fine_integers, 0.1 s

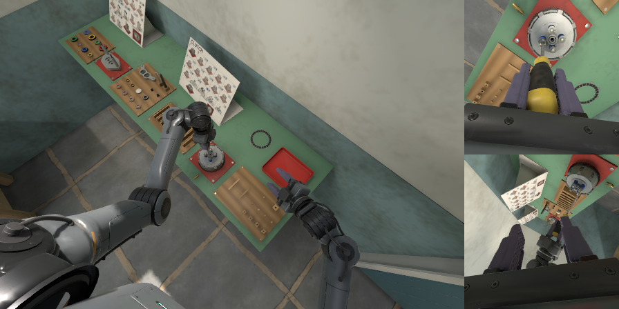R 467 6 1133, 45 72 -54, -79 4 -61, 52. L 491 326 1035, -1 -2 -100, 97 25 -2, 32. Base. Head 31 67. Camera 210 30 1837, 34 20 -92, 52 -86 0
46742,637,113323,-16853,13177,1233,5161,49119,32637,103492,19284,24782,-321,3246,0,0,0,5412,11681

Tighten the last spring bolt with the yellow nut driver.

46729,622,113313,-16842,13174,1218,5161,49041,32577,103492,24831,19304,-317,0,5,8,0,5389,11683
